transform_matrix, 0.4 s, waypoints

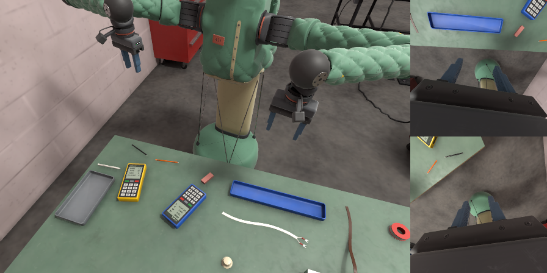R 624 -199 295, 0 0 -100, -19 -98 1, 42. L 697 385 264, -2 -6 -100, -3 -100 6, 70. Camera 1252 386 761, -63 -29 -72, -42 91 0
right matrix: 0.983 -0.186 -0.005 0.624 -0.186 -0.983 -0.005 -0.199 -0.004 0.006 -1.000 0.295; gripper: 0.042
left matrix: 0.999 -0.035 -0.022 0.697 -0.036 -0.998 -0.060 0.385 -0.020 0.060 -0.998 0.264; gripper: 0.070

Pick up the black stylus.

right matrix: 0.814 -0.581 0.002 0.664 -0.581 -0.814 -0.001 -0.188 0.002 0.000 -1.000 0.239
left matrix: 0.986 -0.132 -0.102 0.741 -0.154 -0.957 -0.245 0.352 -0.065 0.257 -0.964 0.239; gripper: 0.029
